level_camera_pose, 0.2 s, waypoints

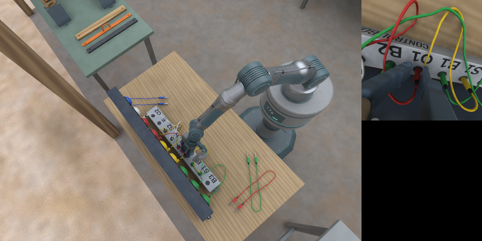R -85 1316 291, -25 92 -31, 61 -10 -78, 23. Base. Camera 1382, -9 93 36, 100 9 0
R479829323475592469561490422023 B500500500

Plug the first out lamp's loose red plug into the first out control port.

R479829323476592469561490422023
